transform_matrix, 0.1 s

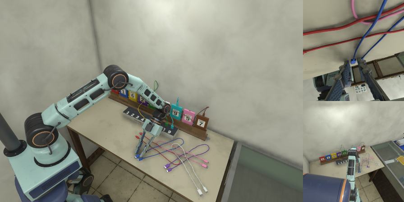R 383 -191 24, -72 -10 -68, 13 -99 0, 25. Base. Camera -19 -635 865, 57 53 -62, 70 -72 3
matrix: 0.679 0.129 -0.723 0.383 0.085 -0.992 -0.097 -0.191 -0.730 0.004 -0.684 0.024; gripper: 0.025
base: 0.000 0.000 0.000

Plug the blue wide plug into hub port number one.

matrix: 0.707 0.088 -0.702 0.388 0.064 -0.996 -0.061 -0.191 -0.704 -0.002 -0.710 0.036; gripper: 0.000
